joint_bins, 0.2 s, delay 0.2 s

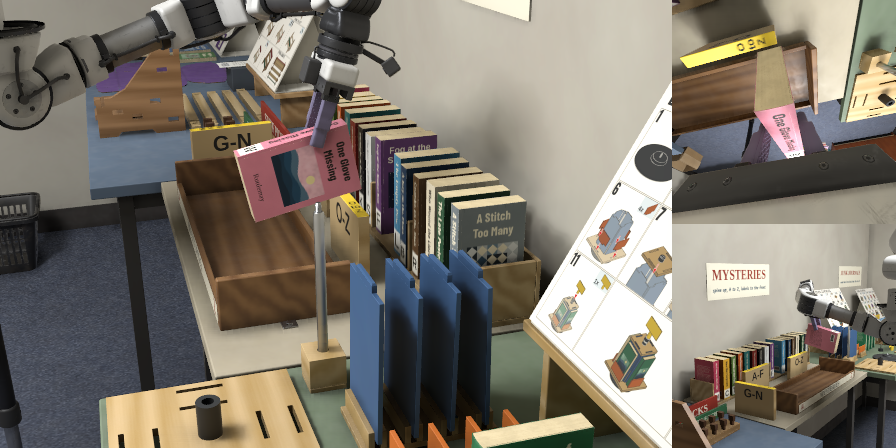R joints -19 105 84 84 58 105 -68, 684 -230 253, -31 0 -95, -2 -100 0, 36. Torso joints 619. Base. Camera 355 -1510 630, 25 89 -37, 96 -28 -2

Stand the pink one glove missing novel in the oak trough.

131 114 136 130 130 119 130 63 128 128 128 128
